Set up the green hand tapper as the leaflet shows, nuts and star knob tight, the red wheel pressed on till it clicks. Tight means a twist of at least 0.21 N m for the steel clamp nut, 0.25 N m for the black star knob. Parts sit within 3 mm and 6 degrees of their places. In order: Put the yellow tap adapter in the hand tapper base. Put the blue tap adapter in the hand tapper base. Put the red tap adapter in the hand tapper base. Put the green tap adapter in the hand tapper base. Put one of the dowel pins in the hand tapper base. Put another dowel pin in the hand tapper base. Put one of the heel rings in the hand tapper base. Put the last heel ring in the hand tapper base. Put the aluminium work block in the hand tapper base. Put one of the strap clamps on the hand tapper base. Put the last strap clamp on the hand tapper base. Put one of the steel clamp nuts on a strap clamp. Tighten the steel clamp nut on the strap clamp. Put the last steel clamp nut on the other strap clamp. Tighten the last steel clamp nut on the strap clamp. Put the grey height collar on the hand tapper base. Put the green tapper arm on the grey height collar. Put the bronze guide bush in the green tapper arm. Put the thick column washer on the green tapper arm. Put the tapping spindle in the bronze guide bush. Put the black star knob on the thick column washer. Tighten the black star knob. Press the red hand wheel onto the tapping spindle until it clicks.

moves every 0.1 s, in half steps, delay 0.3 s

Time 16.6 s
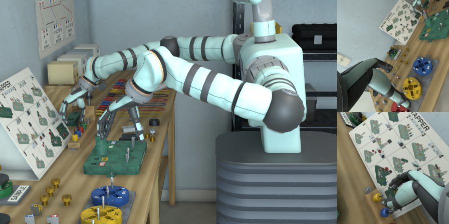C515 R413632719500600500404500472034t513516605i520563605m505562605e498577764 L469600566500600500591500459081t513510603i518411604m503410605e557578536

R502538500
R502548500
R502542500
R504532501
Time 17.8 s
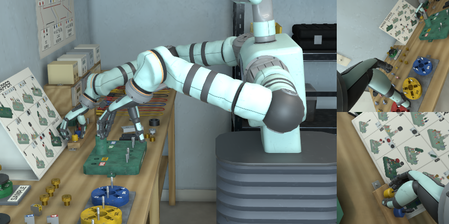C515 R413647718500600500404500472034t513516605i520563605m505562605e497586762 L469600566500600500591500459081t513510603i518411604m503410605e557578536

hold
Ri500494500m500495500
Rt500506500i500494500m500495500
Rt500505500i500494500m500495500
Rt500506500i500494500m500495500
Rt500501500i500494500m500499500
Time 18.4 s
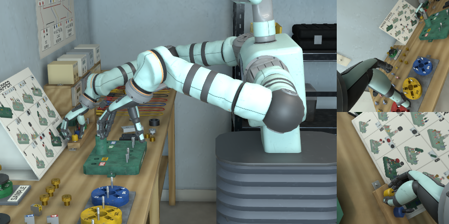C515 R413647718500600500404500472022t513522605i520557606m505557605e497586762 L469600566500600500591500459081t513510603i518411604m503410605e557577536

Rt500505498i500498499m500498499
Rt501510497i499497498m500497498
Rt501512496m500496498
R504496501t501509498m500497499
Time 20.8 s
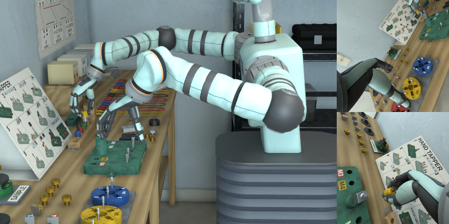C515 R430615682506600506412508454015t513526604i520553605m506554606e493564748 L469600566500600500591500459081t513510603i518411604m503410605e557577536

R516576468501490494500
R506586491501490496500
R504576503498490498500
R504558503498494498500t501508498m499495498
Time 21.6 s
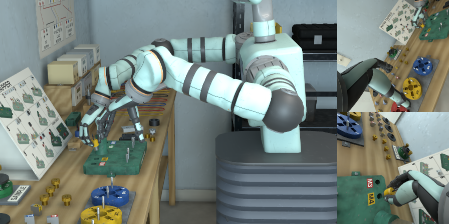C515 R438638666513599509420516442015t513526604i520553605m505554605e490578738 L469600566500600500591500459081t513510603i518411604m503410605e557577536

hold
hold
hold
hold
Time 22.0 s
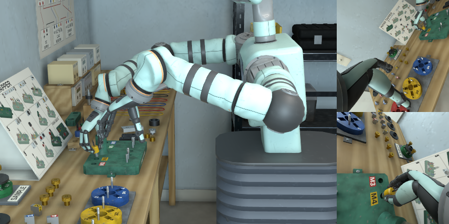C515 R438640666513599509421516441015t513526604i520553605m505554605e490580737 L469600566500600500591500459081t513510603i518411604m503410605e557577536

hold
R505502505497500506500
R507508507494500509500
R507510505
R504508503
R500504500
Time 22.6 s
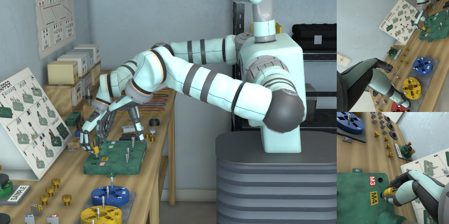C515 R438641666509599507420512441015t513526604i520553605m505554605e491580740 L469600566500600500591500459081t513510603i518411604m503410605e557577536

R498500498498500502500
R502498500494500509500
R507498505489500514500
R511500508489500516500e507506530
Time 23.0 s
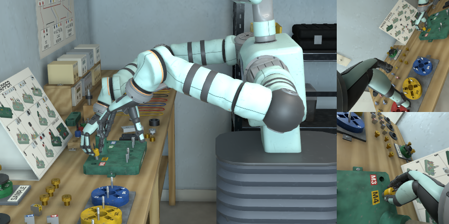C515 R438643666509599506420511441015t513526604i520553605m505554605e491582740 L469600566500600500591500459081t513510603i518411604m503410605e557577536

R511500506489500514500e505506525
R507498503492500509500
hold
hold
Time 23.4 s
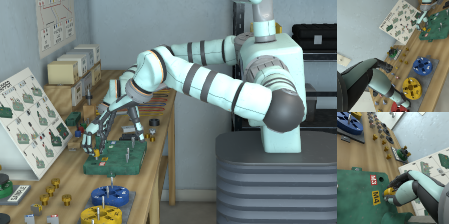C515 R439644667499600499419498441015t513526604i520553605m505554605e492583744 L469600566500600500591500459081t513510603i518411604m503410605e557577536

hold
hold
hold
hold
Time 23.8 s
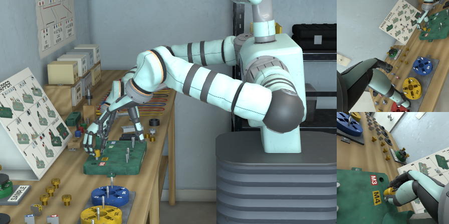C515 R439644667496600497419495441015t513526604i520553605m505554605e492584747 L469600566500600500591500459081t513510603i518411604m503410605e557577536

R501496504
hold
hold
hold
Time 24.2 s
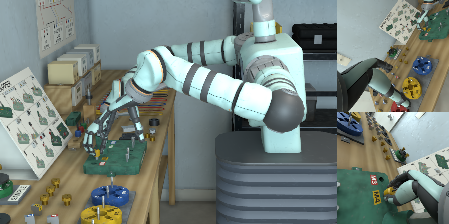C515 R439644667496600497420495441015t513526604i520553605m505554605e492583747 L469600566500600500591500459081t513510603i518411604m503410605e557577536

R504502503
R503508505
R501508504
R502506502
hold
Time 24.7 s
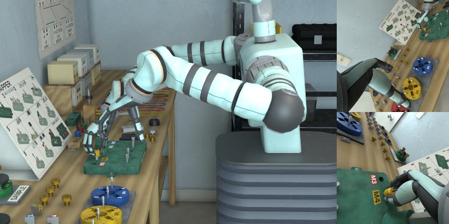C515 R439645667496600497419495441015t513526604i520553605m505554605e492584747 L469600566500600500591500459081t513510603i518411604m503410605e557577536

hold
Rt500506499i499496499m501497499
Rt500502500i500499500m500499500
Rt500499500i500501500m500501500
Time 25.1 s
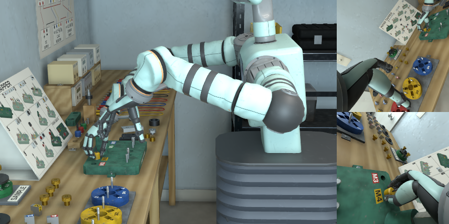C515 R439646667496600497420495441015t513526604i520553605m505553605e492585747 L469600566500600500591500459081t513510603i518411604m503410605e557577536

Rt500499500i500501500m499501500
Rt500498500i500502500m500502500
Rt500497500i500502500m500503500
Rt500494500i500506500m500506500
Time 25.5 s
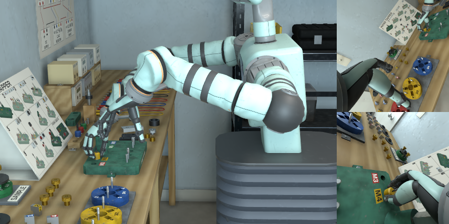C515 R439646667496600497419495441018t513524605i520555606m505555605e492585747 L469600566500600500591500459081t513510603i518411604m503410605e557577536

Ri500506500m500505500
hold
Ri500502500
Rm501501500
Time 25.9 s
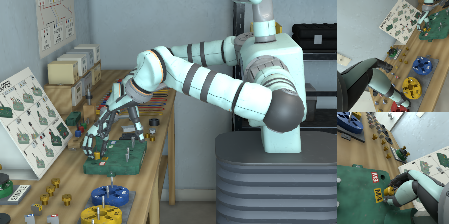C515 R439646667496600497419495441027t513520605i520560606m505560605e492585747 L469600566500600500591500459081t513510603i518411604m503410605e557577536

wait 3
R504484503t500498500i500501500m500501500
R504468503
R502450502500502500500
R502436500500506498500
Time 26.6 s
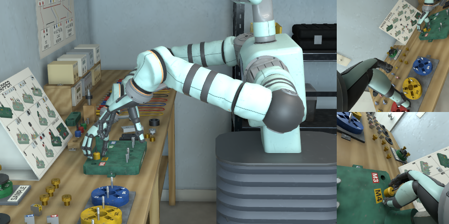C515 R439646667497600497419495441031t513518605i520562606m506561605e492584747 L469600566500600500591500459081t513510603i518411604m503410605e557577536

R502416500502508498500
R502400502502510500500
R500394512500510500500
R493402529500510498500
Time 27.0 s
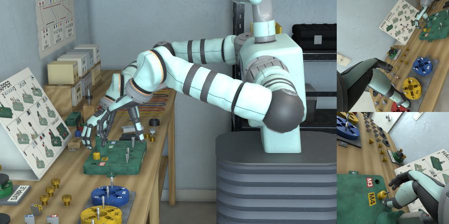C515 R439634667497600497418496443033t513516605i520562606m506562605e492576748 L469600566500600500591500459081t513510603i518411604m503410605e557577536

R481436559500512498500
R469478588500512498500e516486544
R466510597500510498500
R465528599500510498500
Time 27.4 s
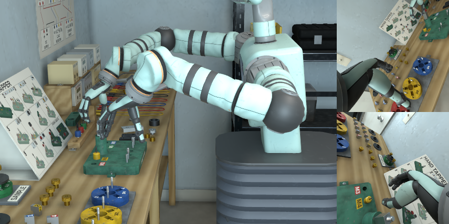C515 R437613672497600498413496450033t513516605i520562606m506562605e494564752 L469600566500600500591500459081t513510603i518411604m503410605e557577536

R466536597502512498500
R468538596502512498500
R468538596500510500500
R468538596502510500500
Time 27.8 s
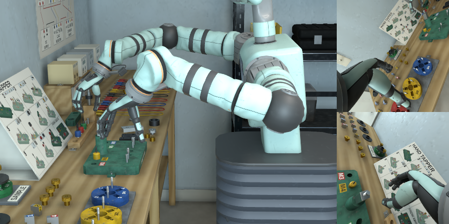C515 R429615690498600498410498457033t513516605i520562606m506562605e496566761 L469600566500600500591500459081t513510603i518411604m503410605e557578536

R469536592502512500500
R470534586500512500500
R474528573502508500500
R481522558502506500500
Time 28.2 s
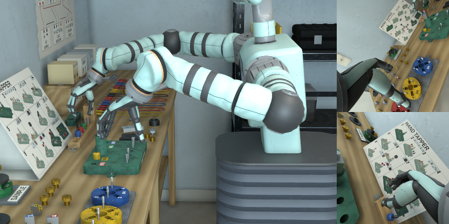C515 R420625714499600499406499465033t513516605i520562606m506562605e500574769 L469600566500600500591500459081t513510603i518411604m503410605e557578536

R489514539
R494506523
R498502512500502500500
hold
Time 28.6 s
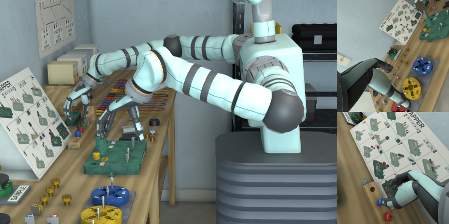C515 R414632728500600500404500471033t513516605i520562606m506562605e501578770 L469600566500600500591500459081t513510603i518411604m503410605e557578536

hold
R504496501
hold
hold
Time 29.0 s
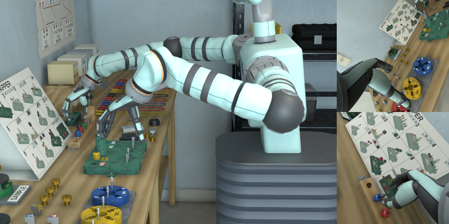C515 R413633730500600500404500472033t513516605i520562606m506562605e501579770 L469600566500600500591500459081t513510603i518411604m503410605e557578536

hold
R502508502
R502522502
R504536501e498516491
R504544501e498518491
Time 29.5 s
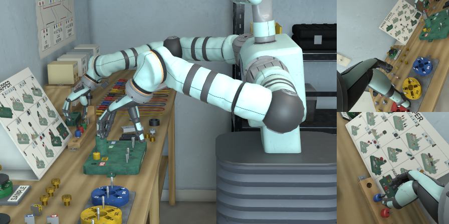C515 R413633730500600500404500472033t513516605i520562606m506562605e501579770 L469600566500600500591500459081t513510603i518411604m503410605e557578536

R504538503
R504530503
R502518500
R502512500
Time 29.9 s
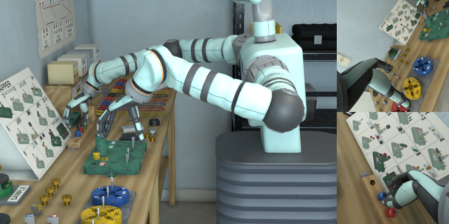C515 R413641730500600500404500472033t513516605i520562606m506562605e501582769 L469600566500600500591500459081t513510603i518411604m503410605e557577536

R504506501
hold
hold
R502496502
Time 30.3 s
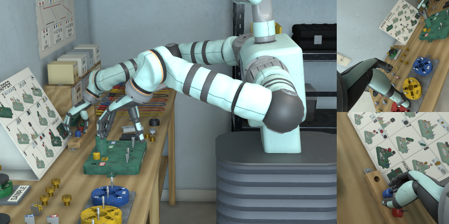C515 R413646730500600500404500472033t513516605i520562606m506562605e501585768 L469600566500600500591500459081t513510603i518411604m503410605e557578536

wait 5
R504496501
hold
R502498500
R502498500
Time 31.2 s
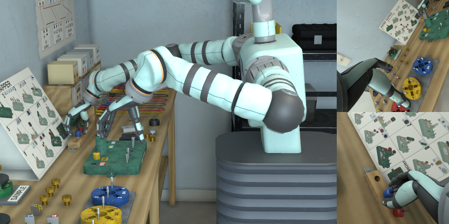C515 R414647730500600500404500472033t513516605i520562606m506562605e501585768 L469600566500600500591500459081t513510603i518411604m503410605e557578536

hold
Rt500506500i500493500m500494500
hold
Rt500506500i500493500
Rt500505500i500492500m500494500
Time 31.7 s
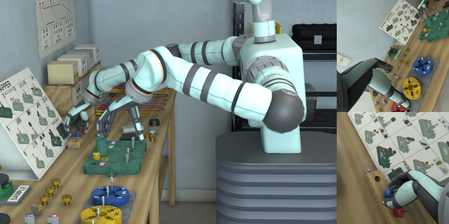C515 R413647730500600500404500472033t513516605i520562606m506562605e501585768 L469600566500600500591500459081t513510603i518411604m503410605e557578536

Rt500505500i500493500m500494500
Rt500505500i500493500m500494500
Rt500502499i499497499m500499499
Rt500506498i499496498m500498498
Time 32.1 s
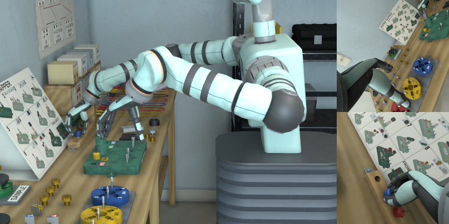C515 R413647730500600500404500472018t513523605i521553606m506555606e501585768 L469600566500600500591500459081t513510603i518411604m503410605e557578536

Rt501511497i498494498m499496498
hold
Rt501510498
Ri499494498
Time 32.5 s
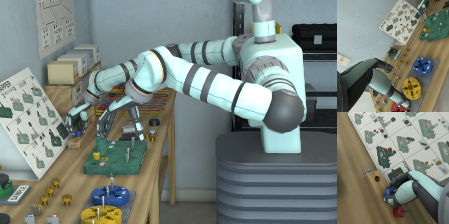C515 R413647730500600500404500472016t513523605i520551606m506553605e501585768 L469600566500600500591500459081t513510603i518411604m503410605e557578536

hold
hold
R504486501
R504474501
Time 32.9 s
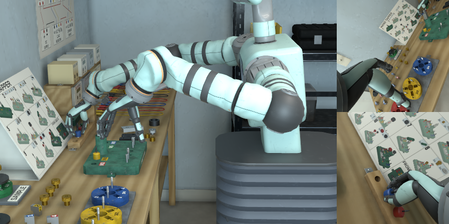C515 R413647730500600500404500472015t513524605i520551606m505552605e501585768 L469600566500600500591500459081t513510603i518411604m503410605e557578536

R504466501
R509458498500500498500
R524452482501500494500
R541452465501500492500
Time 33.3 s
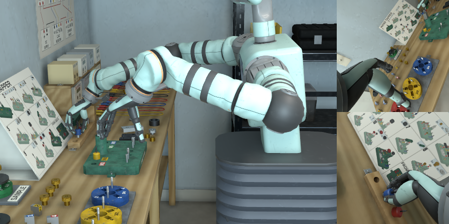C515 R414644730500600500404500472015t513524605i520551606m505552605e501583769 L469600566500600500591500459081t513510603i518411604m503410605e557578536

R560466448504500491500
R573484436504498489500
R573498438502500488500
R568508441502500488500
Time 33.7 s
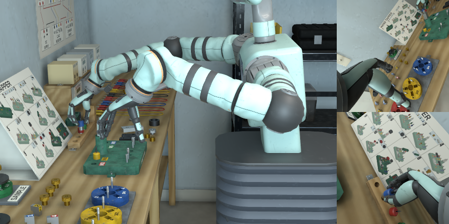C515 R420634725504600501404504472015t512524605i520551606m505552605e502576772 L469600566500600500591500459081t513510603i518411604m503410605e557578536

R555518453502500490500e494490489
R541520467499500492500e490498486
R526518480
R514516492
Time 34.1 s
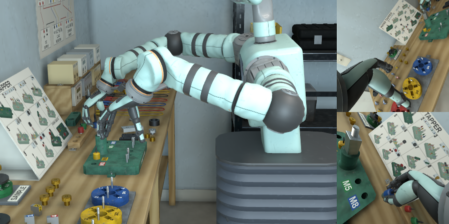C515 R434635713511599504405512472015t512524605i520551606m505552605e502573771 L469600566500600500591500459081t513510603i518411604m503410605e557578536

R506508499500500498500
hold
hold
hold
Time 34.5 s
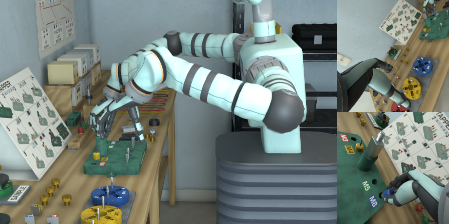C515 R440640708515599504405515472015t512524605i520551606m505552605e501574770 L469600566500600500591500459081t513510603i518411604m503410605e557578536

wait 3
R502504500502498502500
R502510500503498505500
R502508500
R502506500
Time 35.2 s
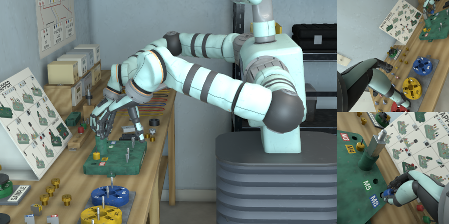C515 R440640708515599505405516472015t512524605i520551606m505552605e500574769 L469600566500600500591500459081t513510603i518411604m503410605e557578536

R500504500
R498500502500500502500
R502498502498500510500
R507498503495500517500
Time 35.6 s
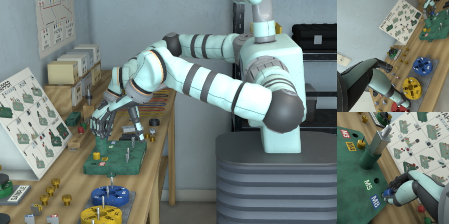C515 R440643707513599506405515472015t512524605i520551606m505552605e500576769 L469600566500600500591500459081t513510603i518411604m503410605e557578536

R511498504494500519500
R511500504495500517500
R507500503496500509500
hold
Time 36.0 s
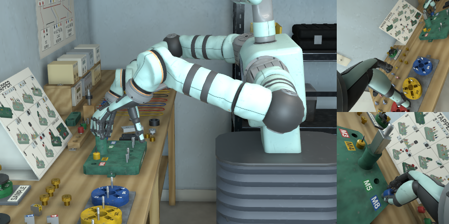C515 R440643707506600504404507471015t512524605i520551606m505552605e502577771 L469600566500600500591500459081t513510603i518411604m503410605e557578536

hold
hold
hold
R504502503
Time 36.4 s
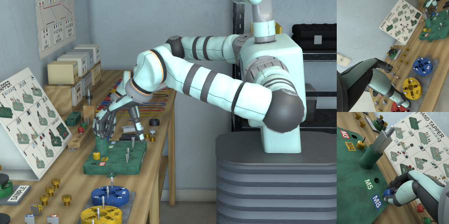C515 R441643708499600501404499471015t512524605i520551606m505552605e504579774 L469600566500600500591500459081t513510603i518411604m503410605e557578536

R502508502
R502508500
R502506500
hold
Rm501498499
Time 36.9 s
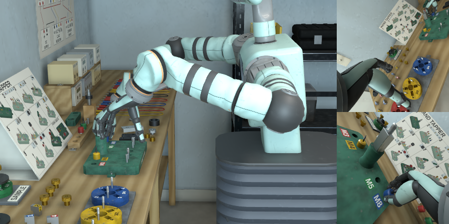C515 R441645708499600501404499471015t512524605i520551606m505552605e503580774 L469600566500600500591500459081t513510603i518411604m503410605e557578536

hold
hold
hold
Rt501507498i499496498
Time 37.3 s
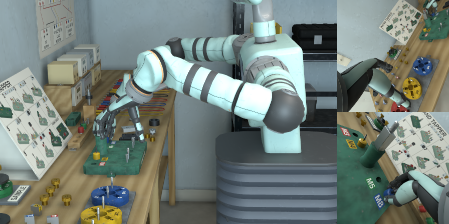C515 R441646708499600501404499471015t512524605i520551606m505553605e503580774 L469600566500600500591500459081t513510603i518411604m503410605e557578536

Rt500502500i500499500m500499500
Rt500499500i500501500m500501500
Rt500499500i500501500m500502500
Rt500498500i500502500m500502500
Rt500498500i500503500m500503500
Rt500495500i500507500m500505500
Rt500495500i499509500m500506500
hold
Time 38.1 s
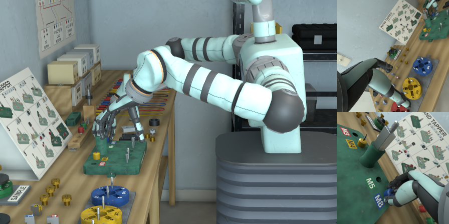C515 R441646708499600501404499471019t512522605i521553606m506555605e503580774 L469600566500600500591500459081t513510603i518411604m503410605e557578536

Rt501499500i500503500
hold
hold
hold
